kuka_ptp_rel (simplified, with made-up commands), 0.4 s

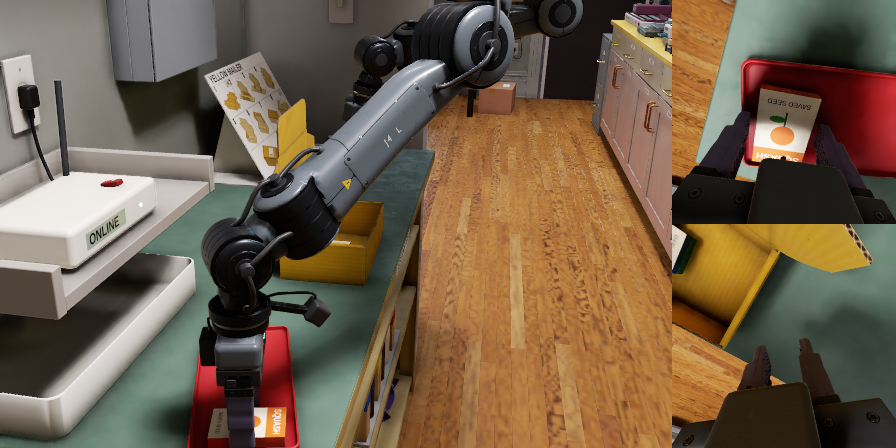R joints -19 12 -18 103 -7 -74 -17, 319 -175 945, 14 0 -99, 71 -70 10, 33. L joints 7 13 41 47 -11 -60 -18, 321 547 827, 0 0 -100, 24 -97 0, 71. Torso joints 718. Base. Camera 62 1231 1350, 20 -91 -36, -98 -21 0

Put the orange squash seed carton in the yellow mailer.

L: PTP_REL {A1 0.53, A2 0.47, A3 -0.25, A4 -1.67, A5 0.16, A6 0.91, A7 -0.24}
L: GRIP(59.8)
